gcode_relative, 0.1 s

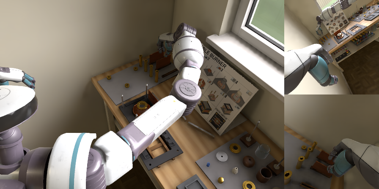R 958 -500 129, 8 5 -100, 83 55 10, 22, tips 21 37 153, 33 79 154, 9 79 154. L 501 170 257, 1 0 -100, -49 87 0, 58, tips 21 -19 153, 30 -97 154, 6 -97 155. Base. Camera -247 -382 1100, 66 1 -75, 1 -100 0

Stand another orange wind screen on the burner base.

T1 G91 G1 X-1.1 Y-0.7 Z-9.7 A0.0 B0.0 C0.0 S21.8
